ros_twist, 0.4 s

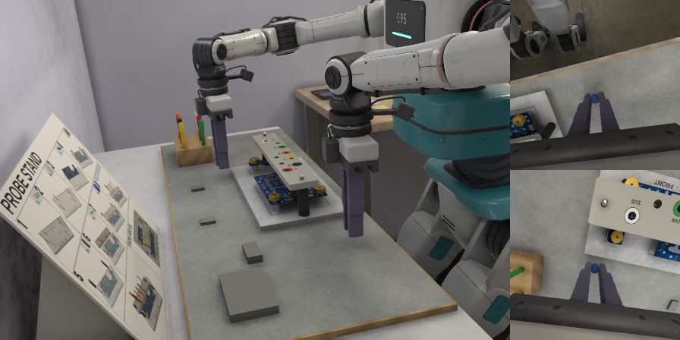R 533 -139 52, 0 0 -100, -17 98 0, 17. L 331 259 49, 0 0 -100, 0 100 0, 16. Base. Camera 550 1031 461, -7 -93 -35, -99 11 -9

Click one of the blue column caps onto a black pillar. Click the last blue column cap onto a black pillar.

right_twist: {linear: {x: -0.111, y: -0.027, z: 0.164}, angular: {x: 0.00, y: 0.00, z: 0.00}}
right_gripper: {position: 0.000}
left_twist: {linear: {x: 0.047, y: -0.088, z: 0.148}, angular: {x: 0.00, y: 0.00, z: 0.00}}
left_gripper: {position: 0.000}
cmd_vel: {linear: {x: 0.000, y: 0.000}, angular: {z: 0.000}}
